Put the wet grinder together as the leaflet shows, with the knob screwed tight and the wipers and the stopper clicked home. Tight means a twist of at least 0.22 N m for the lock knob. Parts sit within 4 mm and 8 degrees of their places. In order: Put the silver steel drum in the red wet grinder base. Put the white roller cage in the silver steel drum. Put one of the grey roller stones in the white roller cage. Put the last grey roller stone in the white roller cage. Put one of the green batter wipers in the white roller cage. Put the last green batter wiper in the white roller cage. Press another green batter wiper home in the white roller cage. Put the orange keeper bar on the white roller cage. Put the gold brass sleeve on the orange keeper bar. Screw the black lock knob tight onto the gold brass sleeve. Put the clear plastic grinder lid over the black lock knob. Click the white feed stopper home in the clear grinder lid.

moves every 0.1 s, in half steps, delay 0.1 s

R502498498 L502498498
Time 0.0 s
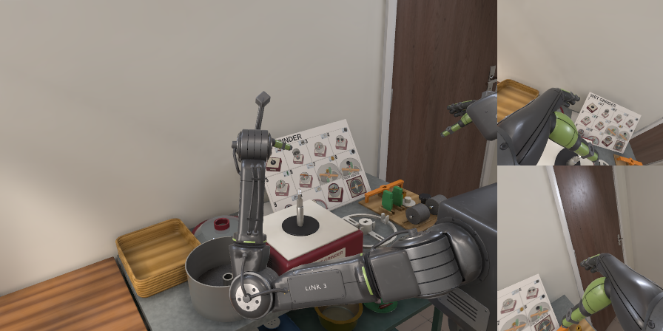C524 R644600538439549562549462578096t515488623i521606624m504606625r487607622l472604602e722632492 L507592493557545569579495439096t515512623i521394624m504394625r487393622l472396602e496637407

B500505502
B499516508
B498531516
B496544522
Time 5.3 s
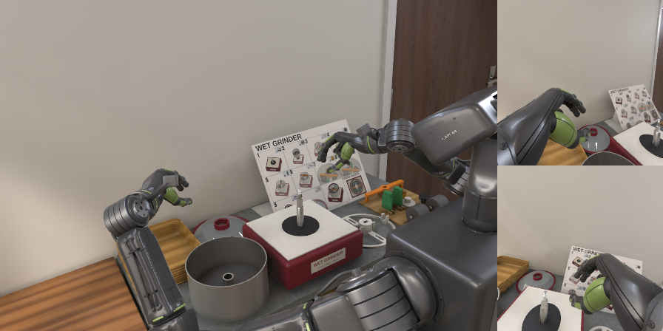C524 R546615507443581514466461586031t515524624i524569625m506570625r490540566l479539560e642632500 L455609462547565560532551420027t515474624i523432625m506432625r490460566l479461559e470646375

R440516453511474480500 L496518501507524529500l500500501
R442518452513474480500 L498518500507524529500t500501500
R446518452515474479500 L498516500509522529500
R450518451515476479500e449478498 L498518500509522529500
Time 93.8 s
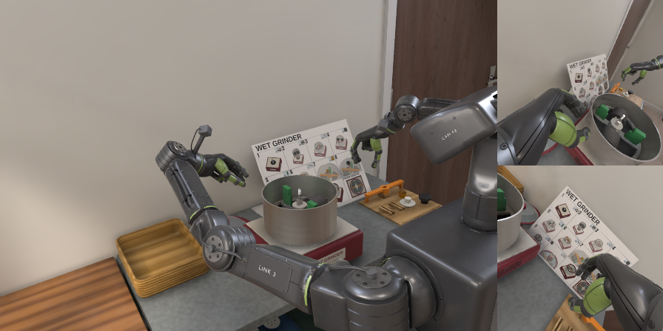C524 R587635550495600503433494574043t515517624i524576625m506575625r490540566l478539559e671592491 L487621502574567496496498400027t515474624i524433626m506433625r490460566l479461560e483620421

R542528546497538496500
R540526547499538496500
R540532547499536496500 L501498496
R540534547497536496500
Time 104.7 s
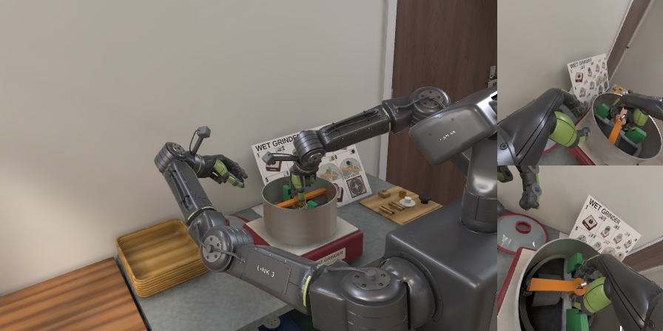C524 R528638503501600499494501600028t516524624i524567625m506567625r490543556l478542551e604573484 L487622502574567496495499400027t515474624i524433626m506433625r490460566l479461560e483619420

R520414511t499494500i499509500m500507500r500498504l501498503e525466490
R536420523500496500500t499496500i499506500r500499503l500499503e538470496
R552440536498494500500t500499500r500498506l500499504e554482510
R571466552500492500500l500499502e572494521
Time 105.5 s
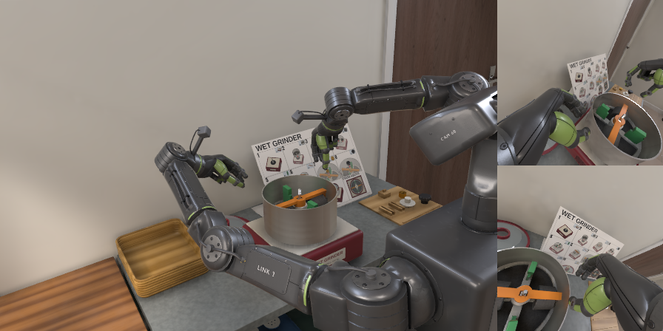C524 R546616517501600499486501599042t515518624i523575625m506576625r490541563l478539557e629568488 L487622502574567496495499400027t515474624i524433626m506433625r490460566l479461560e483619420

R582532558500488500500r500500502e584532517
R582538556500490500500r500499501e579538514
R582542556500490500500r500499501e576542510
R580544557500488500500e572544507
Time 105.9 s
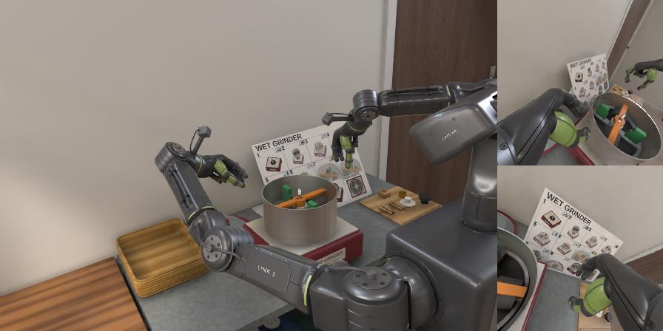C524 R566624531501600499477501597042t515518624i523575625m506576625r490541566l478539560e648575492 L487622502574567496495499400027t515474624i524433626m506433625r490460566l479461560e483619420

R577544555500488500500e567546504
R577546555500488500500e561546501
R575548553500490500500e556544497
R575550553500490500500e550542494
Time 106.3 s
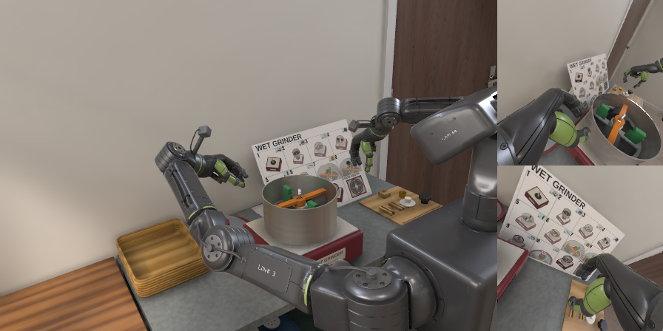C524 R584635544501600499468501595042t515518624i523575625m506576625r490540566l478539560e663585492 L487622502574567496495499400027t515474624i524433626m506433625r490460566l479461560e483619420

R573552554500488502500e543540493
R573554552500488502500
R573552552500490500500
R573554552500490500500
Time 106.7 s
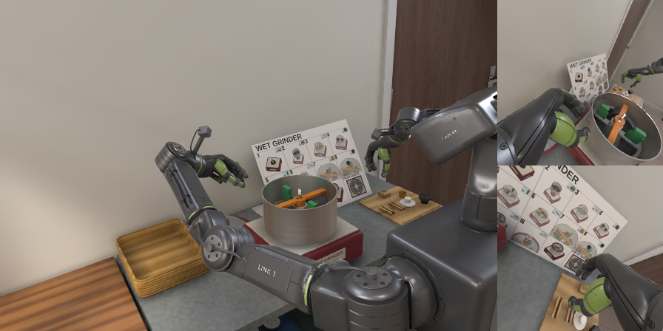C524 R600647556500600499460501592042t515519624i523575625m506576625r490540566l478539560e673594491 L487622502574567496495499400027t515474624i524433626m506433625r490460566l479461560e483619420

R571556552502490500500
R570558550502492500500
R566556548502492500500e501524504
R559550543
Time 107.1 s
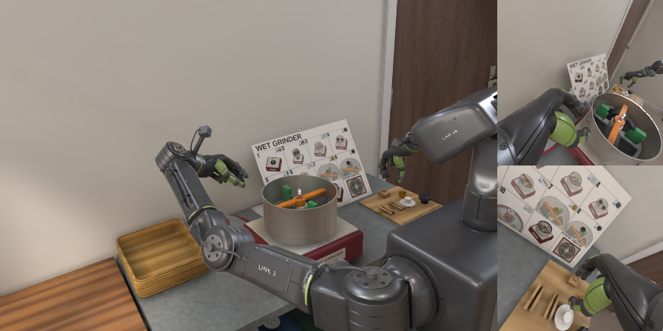C524 R616660567500600498454502589042t515519624i523575625m506576625r490540566l478539560e678602490 L487622502574567496495499400027t515474624i524433626m506433625r490460566l479461560e483619420

R548540535
R534530523
R523520515
R513510506
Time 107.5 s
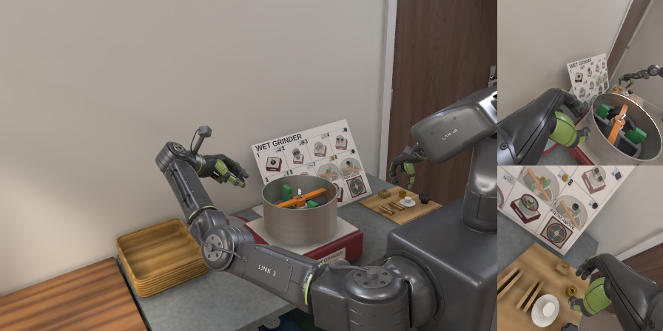C524 R627670576500600499452501588042t515519624i523575625m506576625r490540566l478539560e677606491 L487622502574567496495499400027t515474624i524433626m506433625r490460566l479461560e483619420

R506504501500500500500
hold
hold
hold
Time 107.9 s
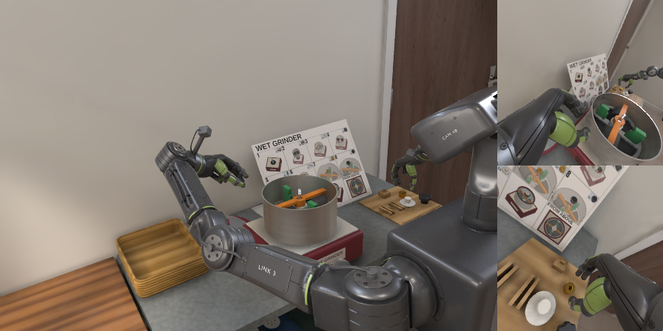C524 R629672577500600499452501587042t515519624i523575625m506576625r490540566l478539560e677608491 L487622502574567496495499400027t515474624i524433626m506433625r490460566l479461560e483619420

hold
hold
R495496497
R495496495
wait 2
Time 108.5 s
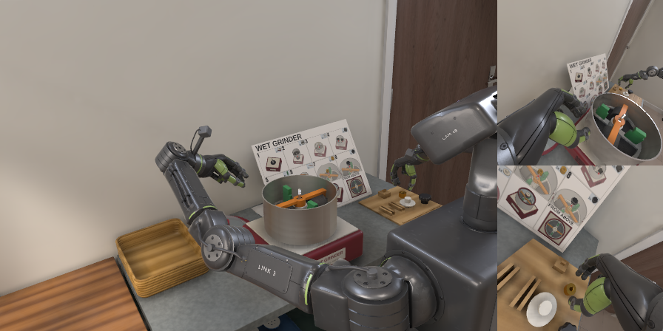C524 R629672577500600499452501588042t515519624i523575625m506576625r490540566l478539560e676607492 L487622502574567496495499400027t515474624i524433626m506433625r490460566l479461560e483619420

R500496498
hold
R499510496
R501524496500498500500
R501530496
R499526496
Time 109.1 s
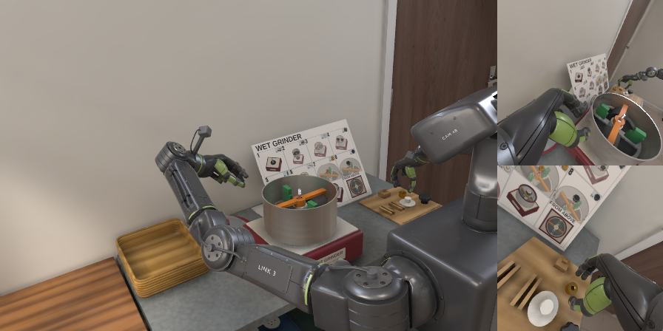C524 R629675576500600498451502587042t515519624i523575625m506576625r490540566l478539560e676609492 L487622502574567496495499400027t515474624i524433626m506433625r490460566l479461560e483619420

R499520496
R500510498
hold
hold
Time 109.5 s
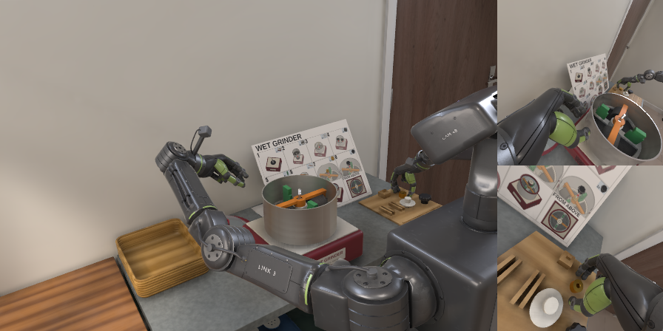C524 R629679576500600498451501587042t515519624i523575625m506576625r490540566l478539560e676611492 L487622502574567495495499400027t515474624i524433626m506433625r490460566l479461560e483619420

hold
Rt500504500i500496500m500496500
hold
Rt500504500i500496500m500496500
Rt500503500i500496500m500496500
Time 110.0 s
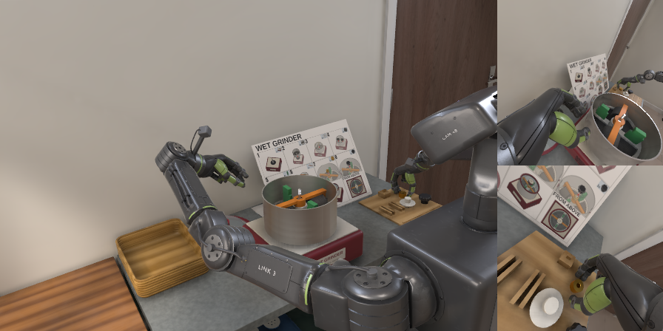C524 R629680576500600498451501587035t515522624i523572625m506572625r490540566l478539560e676611492 L487622502574567496495499400027t515474624i524433626m506433625r490460566l479461560e483619420

Rt500503500i500496500m500496500
R499498496t500503500i500496500m500496500
Rt499503500i500496500m500496500
Rt499504500i500496500m500496500
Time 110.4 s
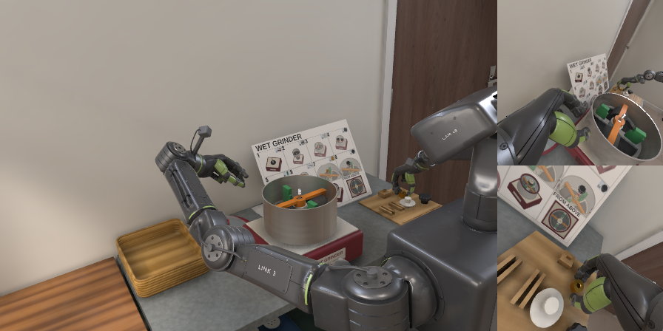C524 R629680576500600499451501587027t516525624i523567625m506567625r490540566l478539560e676611492 L487622502574567496495499400027t515474624i524433626m506433625r490460566l479461560e483619420

Rt500504500i500496500m500496500
Rt500498500i500495500m500496500
R500496498t500499500i501500500m500501500
Rt501506499i500499500m500499500r500500499l501500499
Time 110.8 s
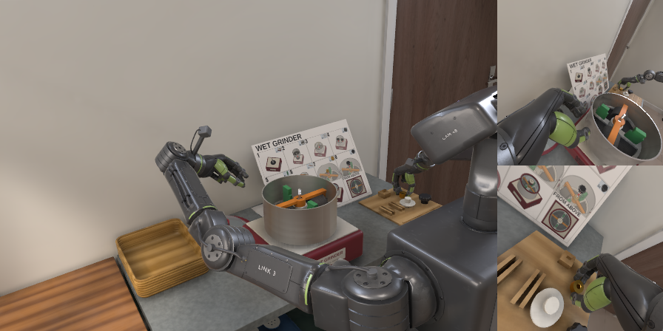C524 R629680576500600499451501587022t515526624i524563626m506563625r490540566l478539560e676611492 L487622502574567496495499400027t515474624i524433626m506433625r490460566l479461560e483619420

Rt501512497i499497498m500497498r500500497l501500497
Rt501515496i499493498m500494498
R497490496r500500497l501500497
R495470495m500494498r500500497l501500497
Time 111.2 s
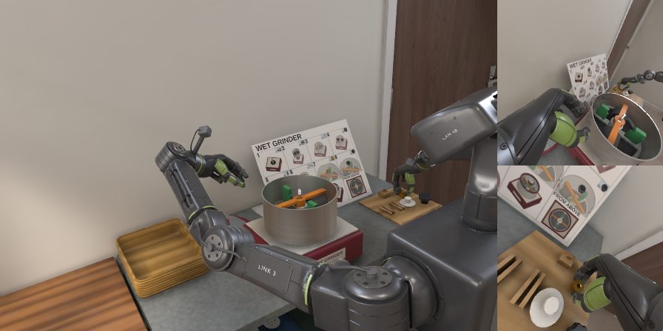C524 R629680576500600498451501587019t515529624i524563625m506564625r490540563l479539557e676611492 L487622502574567495495499400027t515474624i524433626m506433625r490460566l479461560e483619420

R488446490t501512497i499493498r500500497e505478495
R470426474r500500497l500500498e509464491
R451418461r500500497l500500498
R440422451500500500500
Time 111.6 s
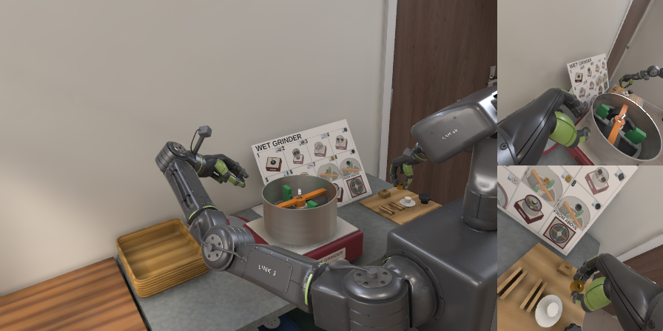C524 R624668573500600499451501587019t515529624i524563625m506564625r490540560l479539554e677606491 L487622502574567495495498400027t515474624i524433626m506433625r490460566l479461560e483619420

R431430446
R427436445r500501498l500501499
R424440443e484468502
R424442441e477464506
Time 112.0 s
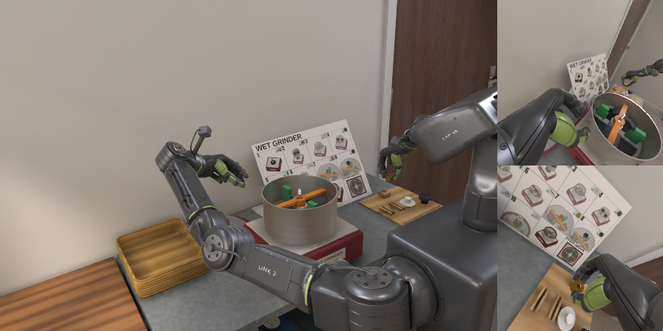C524 R609653562500600499451501587019t515529624i524563625m506564625r491540557l479540552e678600490 L487622502574567495495498400027t515474624i524433626m506433625r490460566l479461560e483619420

R422446439r499501499l500501499e473466506
R422448439e465468509
R420450440e459466510
R420452440r500502499l500501499e455462509
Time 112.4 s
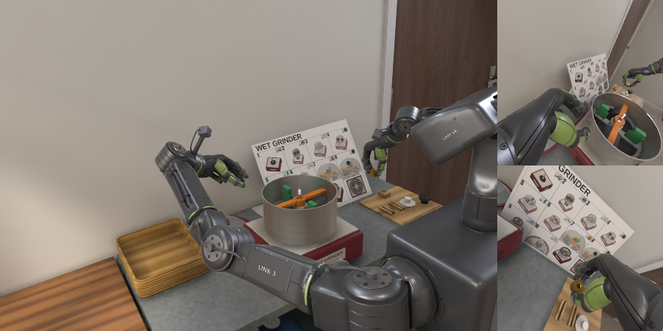C524 R592642549500600499451501587019t515529624i524563625m506564625r490541556l478541551e672592491 L487622502574567495495498400027t515474624i524433626m506433625r490460566l479461560e483619420

R420454438e449462508
R420456438e444462507
R419458436e440460503
R418458438
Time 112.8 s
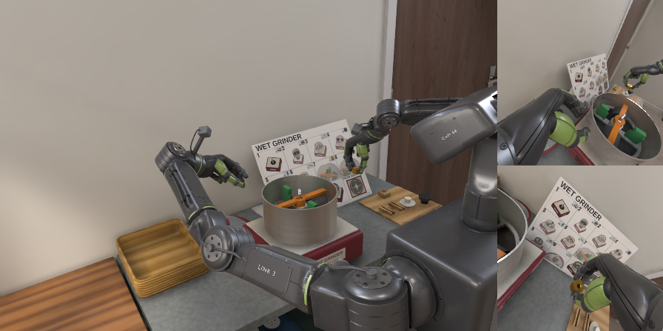C524 R574633536500600499451501587019t515529624i524563625m506564625r490543556l478542550e661584493 L487622502574567495495499400027t515474624i524433626m506433625r490460566l479461560e483619420

R418462438500498500500
R417462436
R419466436e424464490
R417468436e421466486
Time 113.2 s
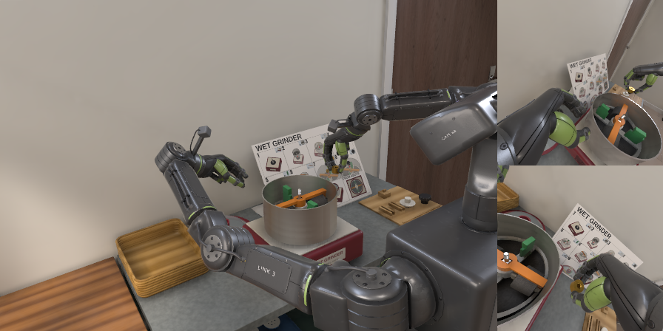C524 R556625523500600499450501587018t515529624i524563625m506564625r490543556l478542550e647576493 L487622502574567495495499400027t515474624i524433626m506433625r490460566l479461560e483619420

R417472436e419472484
R417476434e416478481
R424484439500500502500e422484478
R437496449e434492482
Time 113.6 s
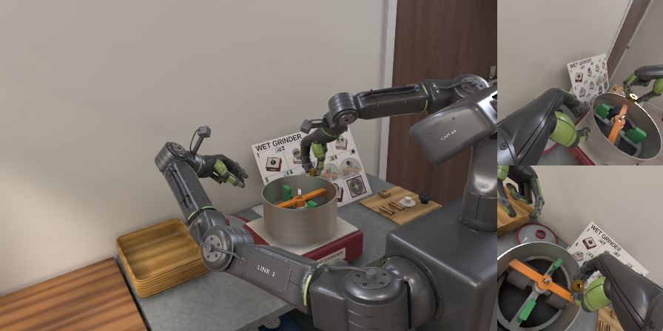C524 R537619509500600499450501587018t515529624i524563625m506564625r490543556l478542550e629569489 L487622502574567496495499400027t515474624i524433626m506433625r490460566l479461560e483619420

R456504464
R477512481
R493514491
R499510496
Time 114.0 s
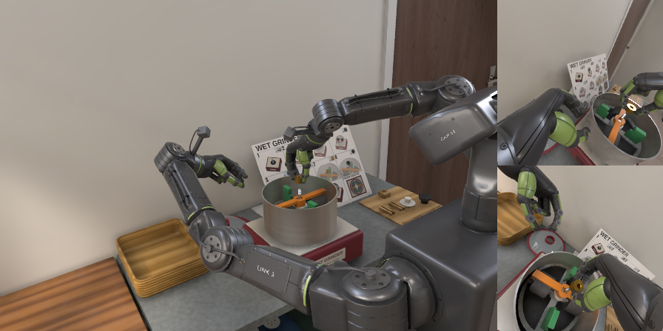C524 R528621503500600499450501587018t515529624i524563625m506564625r490543556l478542550e618568486 L487622502574567496495499400027t515474624i524433626m506433625r490460566l479461560e483619420

R502506500t502510497i499494498
R504504499t502508498i499495498m500495498
R504504499
Ri499496499
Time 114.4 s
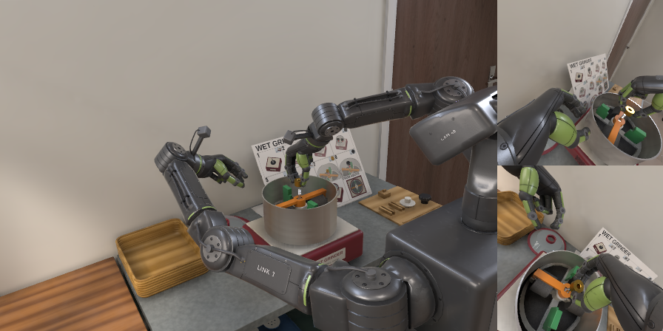C524 R528623503499600499450501587019t516529624i524562625m506563625r490543556l478542550e617569486 L487622502574567496495499400027t515474624i524433626m506433625r490460566l479461560e483619420

R502500500t500509498
R502500500
hold
hold
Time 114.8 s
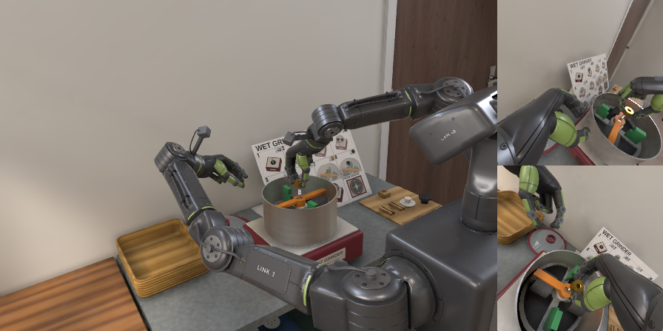C524 R528624503499600499450501587019t515529624i524563625m506563625r490543556l478542550e617570487 L487622502574567496495499400027t515474624i524433626m506433625r490460566l479461560e483619420

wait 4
R506498499
hold
R506498501
R504498499
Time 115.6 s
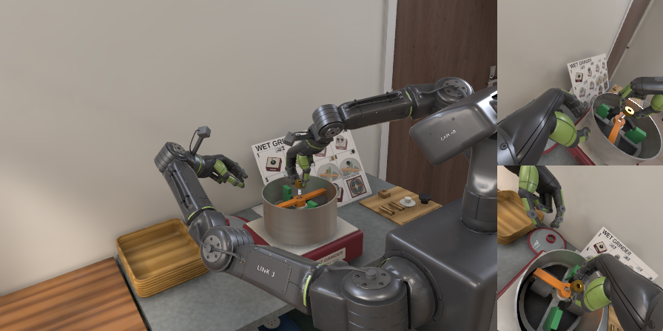C524 R528624503499600499450501587019t515529624i524563625m506563625r490543556l478542550e618570487 L487622502574567496495499400027t515474624i524433626m506433625r490460566l479461560e483619420

hold
hold
R502500500498500498500
R500502502496500499500
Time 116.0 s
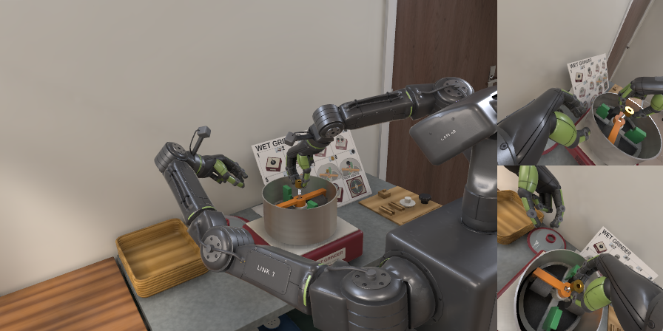C524 R528624503499600499450501587019t515529624i524563625m506563625r490543556l478542550e618570487 L487622502574567496495499400027t515474624i524433626m506433625r490460566l479461560e483619420

R500504502496500499500
R502506500
R504510497
R504516497
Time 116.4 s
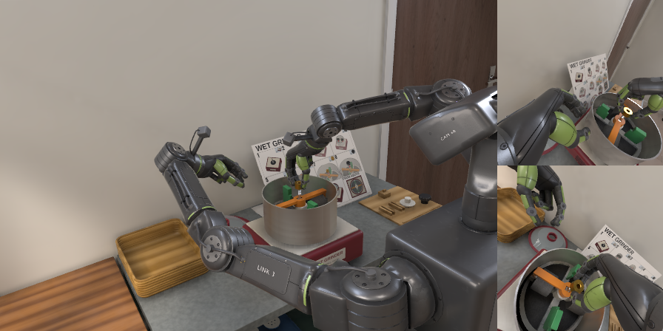C524 R528626503501600496450503587019t515529624i524563625m506563625r490543556l478542550e617571487 L487622502574567496495499400027t515474624i524433626m506433625r490460566l479461560e483619420

R502524500
R502532500
R504530499e497508505
R504520499
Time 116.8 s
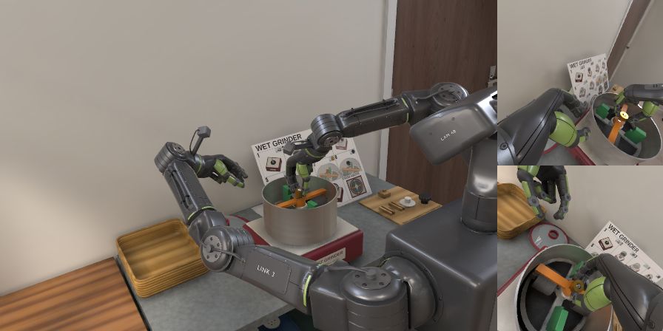C524 R528632503501600496450504587019t515529624i524563625m506563625r490543556l478542550e617573489 L487622502574567496495499400027t515474624i524433626m506433625r490460566l479461560e483619420

hold
hold
Rt500508498m500496499
R502494500t500504499i500498499m500498499
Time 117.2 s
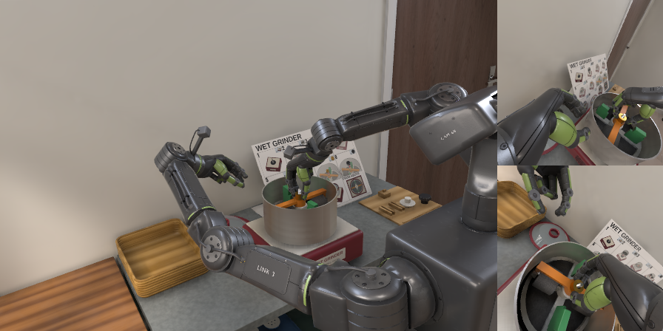C524 R528634503501600496450503587019t515529624i524563625m506563625r490543556l478542550e616573489 L487622502574567496495499400027t515474624i524433626m506433625r490460566l479461560e483619420

R502478500t500499500i500501500m500501500
R504460499t500497500i500503500m500503500
R517454505t500496500i500505500m500504500
R533456515500498500500t500488500i500513500m500513500r500499502l500499501
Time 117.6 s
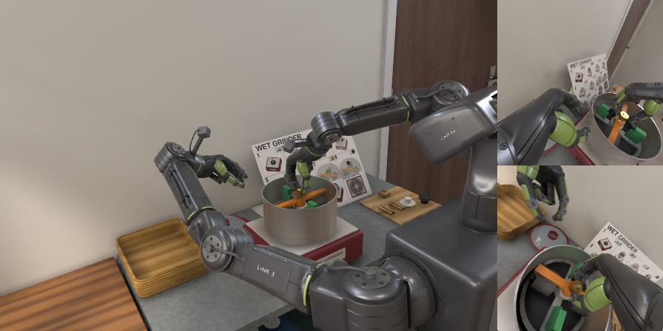C524 R528628503501600496450503587024t515526624i524565625m506565625r490543556l478542550e617572488 L487622502574567496495499400027t515474624i524433626m506433625r490460566l479461560e483619420

R557466528500494502500t500490500i500512500r500498506l501498505
R579482540500490502500r500499504l500498504e583504515
R590496547500484500500r500497504l501499506e596516518
R594506548500480500500r500499505e598530519
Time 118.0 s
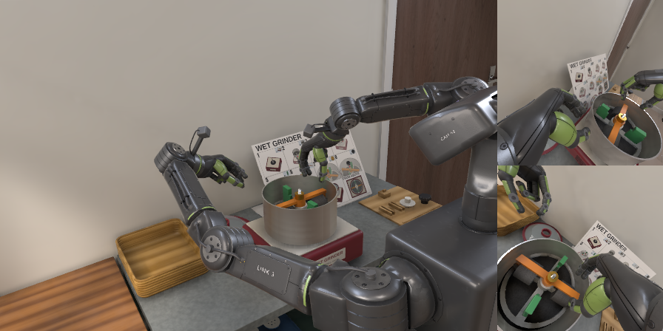C524 R542623510500600497445503584046t515516624i524577625m507577625r490541560l478540555e630571490 L487622502574567496495499400027t515474624i524433626m506433625r490460566l479461560e483619420

R592514547500476500500l501500504e599538515
R592520547500476500500r500501503l500500502e597544509
R592522547500476500500r500500502e592550504
R590524547500476500500r500500501e585548497
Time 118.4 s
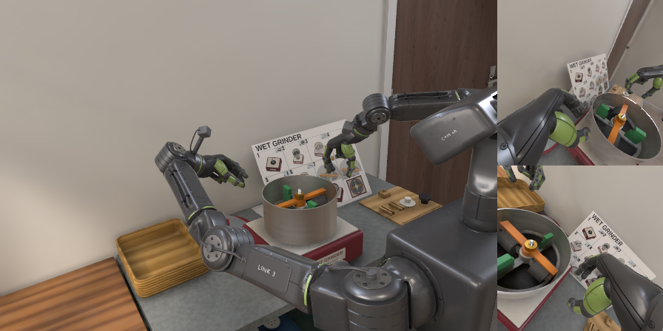C524 R562627521500600497432502573047t515516624i524578625m507578625r490540565l479539559e652579493 L487622502574567496495499400027t515474624i524433626m506433625r490460566l479461560e483619420

R588528545500476500500
R588528545502476500500
R588530545502474500500
R588532543500474500500
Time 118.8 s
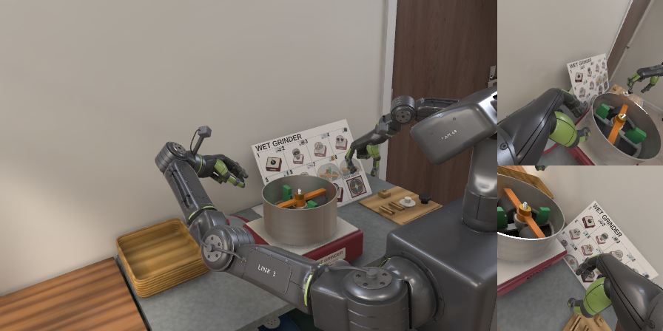C524 R582633531500600497419502559047t515516624i524578625m507578625r490540566l478539559e670590491 L487622502574567496495499400027t515474624i524433626m506433625r490460566l479461560e483619420

R588534543500476500500
R586534543502476500500e540530482
R586536543502476500500
R586536543502474500500
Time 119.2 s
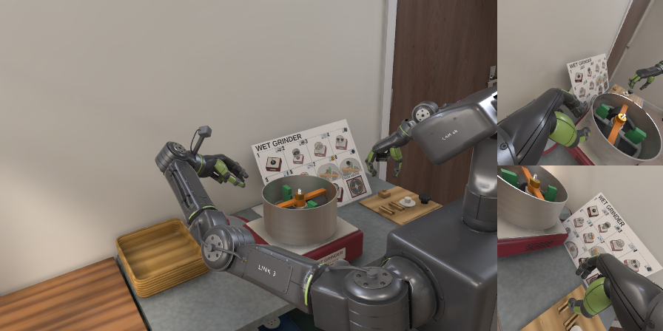C524 R601641541500600498410501543047t515516624i524578625m507578625r490540566l478539559e681599487 L487622502574567496495499400027t515474624i524433626m506433625r490460566l479461560e483619420

R586540543502474500500
R584542544502476500500
R581544542500476500500
R581544540500476500500e484512515
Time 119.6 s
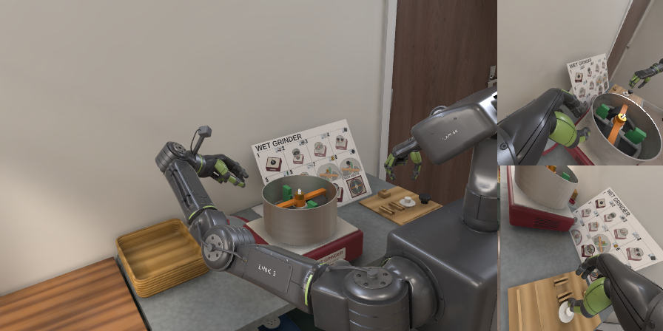C524 R620651551500600498403500526047t515516624i524578625m507578625r490540566l478539559e685605486 L487622502574567496495499400027t515474624i524433626m506433625r490460566l479461560e483619420

R579546540502480500500e480510515
R575550539504484499500
R566550532502490498500
R550544525502494498500
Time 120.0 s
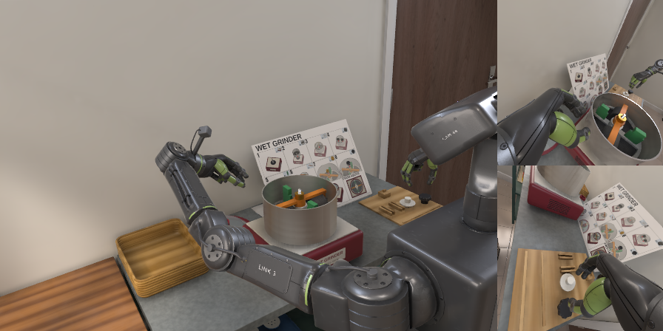C524 R637662560500600499401500512047t515516624i524578625m507578625r490540566l478539559e681609489 L487622502574567496495499400027t515474624i524433626m506433625r490460566l479461560e483619420

R533534515
R517524507
R509514503500500500500
R502508500
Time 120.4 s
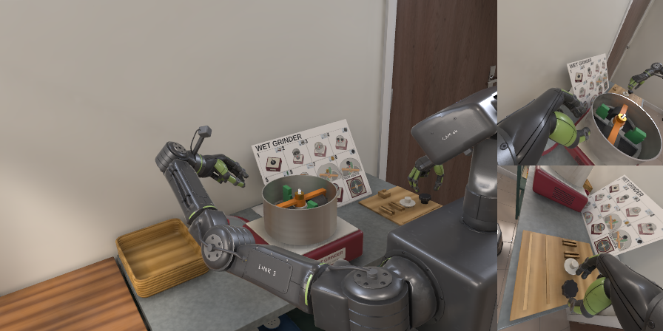C524 R644670563500600499401500510047t515516624i524578625m507578625r490540566l478539559e677612491 L487622502574567496495499400027t515474624i524433626m506433625r490460566l479461560e483619420

hold
hold
hold
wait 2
R497496494
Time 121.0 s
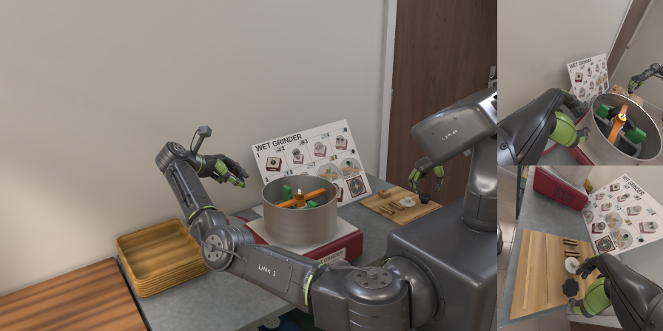C524 R644670563500600499401500510047t515516624i524578625m507578625r490540566l478539559e676613492 L487622502574567496495499400027t515474624i524433626m506433625r490460566l479461560e483619420

hold
hold
hold
R497510496
